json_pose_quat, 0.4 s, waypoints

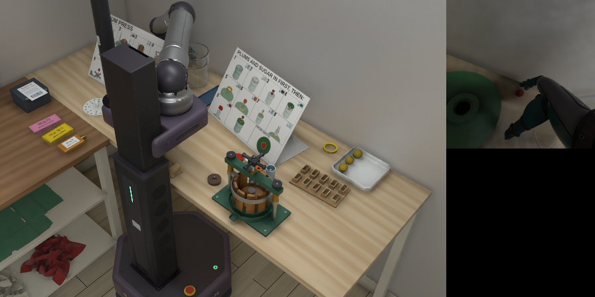R 528 458 29, -9 -6 -99, 94 -34 -7, 96, tips 15 -12 123, 24 106 124, 7 106 125, -10 41 66, -21 39 60. Base. Camera -848 -1060 1391, 54 49 -68, 68 -73 1
{"arm": {"position": [0.528, 0.458, 0.029], "rotation": [0.004, -0.817, -0.575, 0.054], "gripper": 0.096, "thumb": [0.015, -0.012, 0.123], "index": [0.024, 0.106, 0.124], "middle": [0.007, 0.106, 0.125], "ring": [-0.010, 0.041, 0.066], "little": [-0.021, 0.039, 0.060]}, "base": [0.000, 0.000, 0.000]}

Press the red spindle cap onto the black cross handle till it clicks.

{"arm": {"position": [0.528, 0.457, 0.019], "thumb": [0.015, -0.012, 0.124], "index": [0.024, 0.106, 0.125]}}
